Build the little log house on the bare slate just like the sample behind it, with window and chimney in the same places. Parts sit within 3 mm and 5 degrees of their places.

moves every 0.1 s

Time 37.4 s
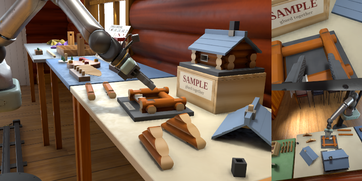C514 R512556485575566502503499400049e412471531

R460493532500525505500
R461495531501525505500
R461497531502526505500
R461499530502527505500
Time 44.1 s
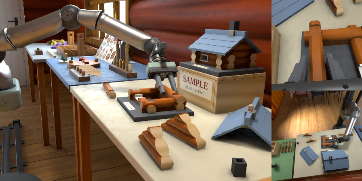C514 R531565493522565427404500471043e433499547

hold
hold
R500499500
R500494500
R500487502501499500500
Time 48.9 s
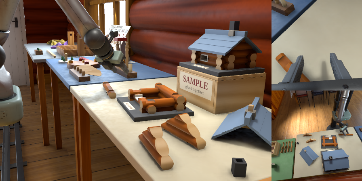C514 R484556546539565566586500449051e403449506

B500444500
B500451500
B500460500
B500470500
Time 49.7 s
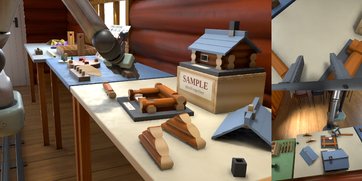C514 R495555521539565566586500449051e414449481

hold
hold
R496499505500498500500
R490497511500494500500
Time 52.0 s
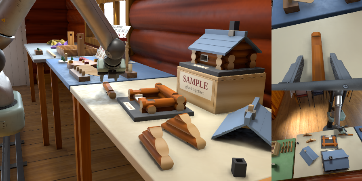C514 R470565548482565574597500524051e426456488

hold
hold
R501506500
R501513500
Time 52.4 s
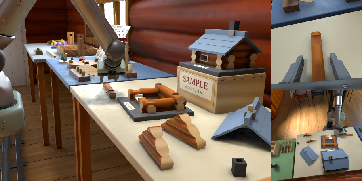C514 R470566548482565574597500524051e427456488

R500520500
R500523500
R500519500500501501500
R500512500
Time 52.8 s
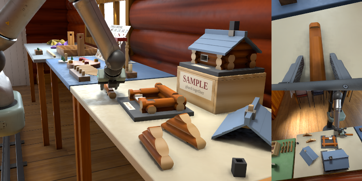C514 R470574548482565574597500524051e433461488

R500506500
R500502500500500500460
R500500500500500500460
R500500500500500500463
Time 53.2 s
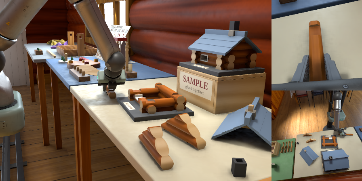C514 R470576549482565574597501523029e434462488

hold
R500499500
R500494500
R501488500500502499500
R505481499499510499500
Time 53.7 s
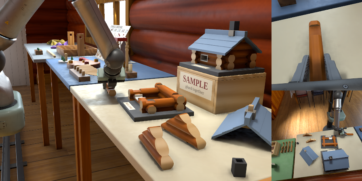C514 R470573549483565574597500522029e432460488

R510476498499517500500
R517474496498523500500
R523476494497527500500
R524478492497529500500
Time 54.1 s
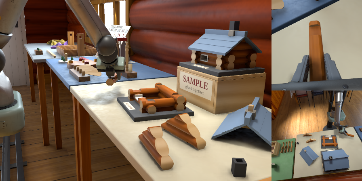C514 R479561546512568573599500483029e419452488

R525481490497529501500
R525484488497529501500
R524486488497529501500
R523488487497529501500
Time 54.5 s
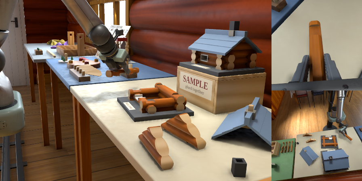C514 R490555541541571557581501442029e408446489

R522489486497529502500
R522490485498529502500
R521491484498529501500
R518493484499526501500
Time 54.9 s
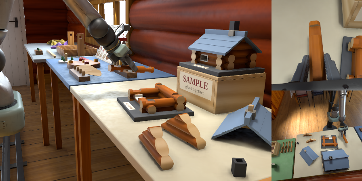C514 R499551534559574533548501412029e403445492

R514495486499522501500
R513496486499521501500e494501525
R512496485499521500500e493502529
R512495484499521500500e496503525
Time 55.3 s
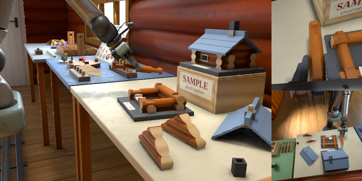C514 R504549528564575515522501402029e401445501

R513496481500524500500e500504521
R512498478500527500500e504505519
R511499475499528500500e506507519
R508501473499529499500e509508519
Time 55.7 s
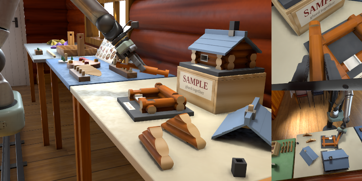C514 R509548517564575485476500403029e402447509

R506503472499529498500e511509519
R504504471499529497500
R501505471498529497500
R499507470497529497500
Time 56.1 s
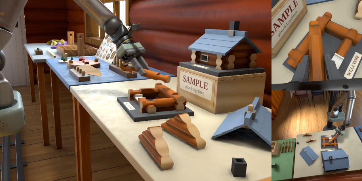C514 R510550504553572456436501423029e408451517

R497509469496529497500
R495510469495529497500
R493512471495527497500
R493514473496523498500
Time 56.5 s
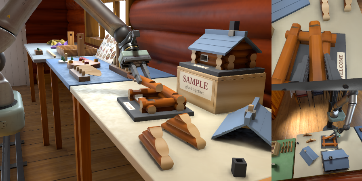C514 R508556491533566433410500457029e416460526

R494513479497518499500
R496511488498512499500
R498507496499506500500
R499503499500502500500
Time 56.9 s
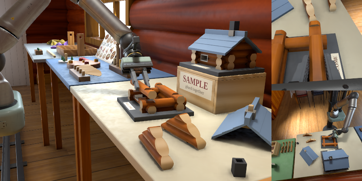C514 R506560486522564427404500471029e422465529

hold
R500500500500500500500
hold
R500502499
R501507499
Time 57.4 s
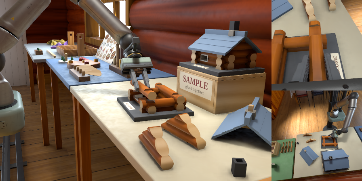C514 R506560486522565427404500472029e423466529

R501510499
R501510499
R500508499
R500506500
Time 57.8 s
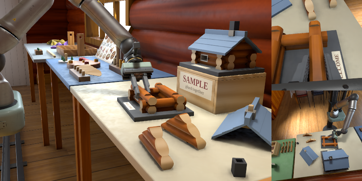C514 R507565485522565427404500472029e425468530

R500504501
hold
R500500500500501500515
hold
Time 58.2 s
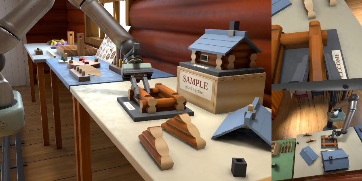C514 R507565485521565427404500472042e425468530

hold
hold
R500496500
R500490500
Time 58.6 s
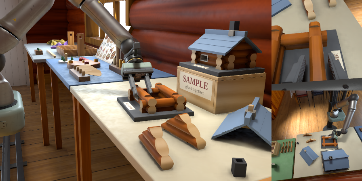C514 R507564485521564427404500472044e425468530

R501485493
R501481480
R502481464
R504485449501499500500
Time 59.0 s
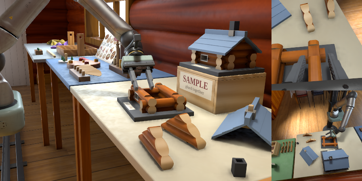C514 R507556474521565427404500472044e423464524

R504490440
R504493437e508497479
R504496437500500500508
R504498436
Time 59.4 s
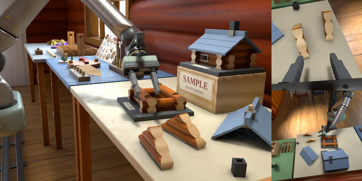C514 R509554445521565427404500472052e427462514

R504499436500499500500
R504501437
R504502437
R504504438
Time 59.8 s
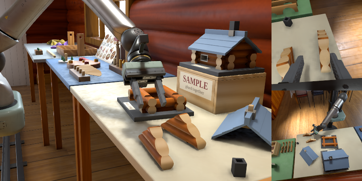C514 R511554417522565428404500471052e434464501

R504505445
R503507454
R502509468
R502510481
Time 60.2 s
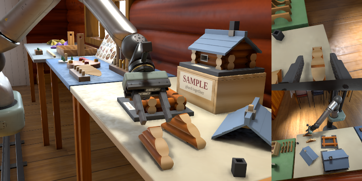C514 R512558399522566428404500471052e440468489

R501507491
R500503497
hold
hold
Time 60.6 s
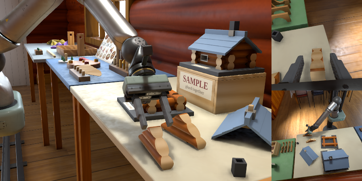C514 R512559398522565428404500471052e442470488

R500505501
R501511501500499500500
R501520501
R500526500
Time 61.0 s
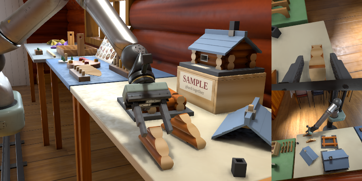C514 R512566398523565428405500470052e445473489

R500526500
R500522500
R500516501
R500510500
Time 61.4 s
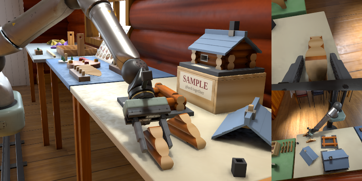C514 R512574398523565428405500470052e450480492

hold
R500501500500500500460
R500500501500500500460
R500500500500500501460
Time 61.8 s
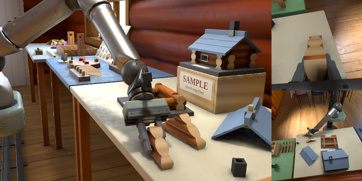C514 R512575398523565428405500470029e450480492

hold
R500499500
R500494500
R500487500501499500500
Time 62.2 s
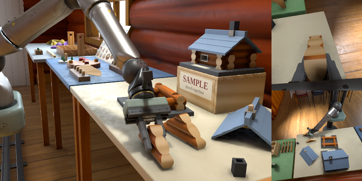C514 R512574398522565428405499470029e450479492

R501477504501497499500
R502470511500494500500
R503467526501489501500
R504468540502484501500
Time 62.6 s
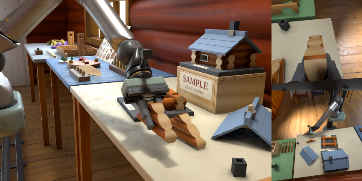C514 R513560406531567432409500458029e441469491

R504474551502480500500
R505481555502479501500
R505486557501477502500
R505489557501476501500
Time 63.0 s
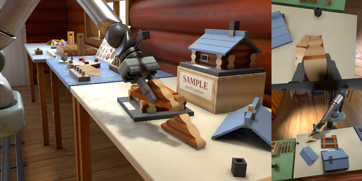C514 R516552431551569448429499429029e426457498

R504492558502476501500
R503494557502475502500
R503496557501475502500
R503497558501475501500
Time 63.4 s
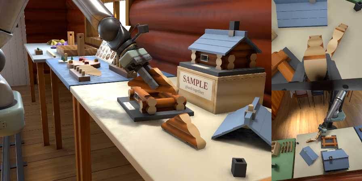C514 R517549453564571469456500410029e416451500

R502499558501475501500e486494502
R501500558500476500500e489495502
R501502559500476499500e493498507
R501502560500477498500
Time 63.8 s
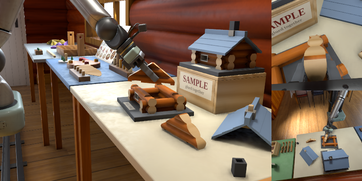C514 R518549480571570494492500400029e411449503

R499505559501478497500
R498506557501480496500
R499508547501485496500
R499509536501489498500
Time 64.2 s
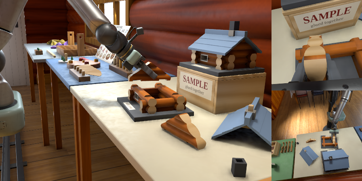C514 R517553506573566517523500403029e411451510

R499509523500493499500
R499509513500496499500
hold
hold
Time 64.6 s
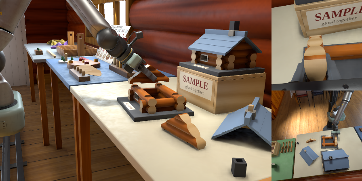C514 R517555511572566521529500404029e413453514

R499500500
hold
hold
R501505499
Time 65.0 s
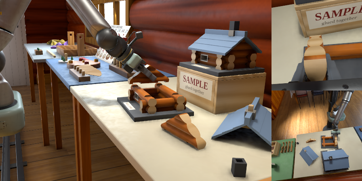C514 R517556511572566521529500404029e412453514

R501509499500499499500
R501510500
R500509500
R500507500
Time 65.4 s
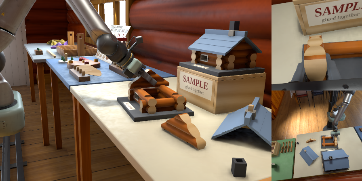C514 R517560511573565522529500404029e416455517

R500505500
hold
R500500500499500500515
hold
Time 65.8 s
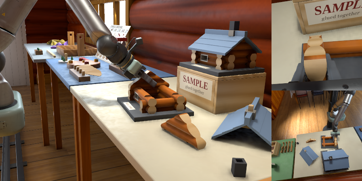C514 R517561511573565521529499404042e416456518

hold
hold
hold
R500495500
R500487500
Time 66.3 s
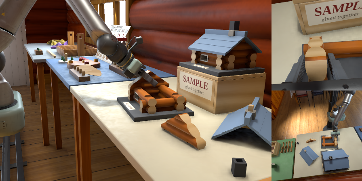C514 R517559511573565521529499404044e416456518

R500475499500501500500
R503465497501503500500
R512460490501508498500
R523460482500513497508
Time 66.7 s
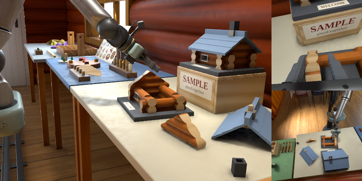C514 R521544508576564515521499402045e408449510

R531466470500516497500
R534473459501518497500
R531482451501520497500
R525487446500522497500
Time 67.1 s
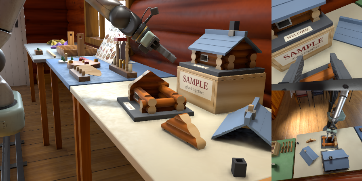C514 R534533488579560493492500400052e411449504

R518492443500523498500
R512496441500523500500
R507500440500523501500
R503504440500523501500
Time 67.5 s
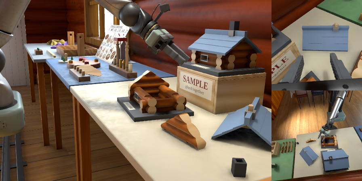C514 R539532462572561466458500409052e418452499

R499508442500522501500
R495511441501522501500
R493517442501522501500
R492524446501521501500
